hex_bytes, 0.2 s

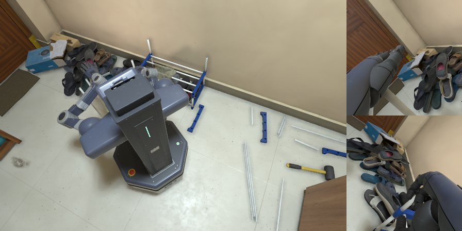R -352 1236 1030, -27 94 22, -71 -35 61, 18, tips 17 24 106, 17 70 108, 7 43 74, -10 40 66, -22 39 59. L -617 1101 944, -31 87 38, 56 49 -67, 29, tips 56 -104 75, 27 -141 100, 4 -153 102, -17 -145 97, -40 -123 85. Base. Camera 1586, -5 88 48, 100 5 0

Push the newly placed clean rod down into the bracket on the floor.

800800800800800800D0080080080080080080080080080080080080080080080080F813823800800800B41800800800800800800800800800800800800800800800800800800
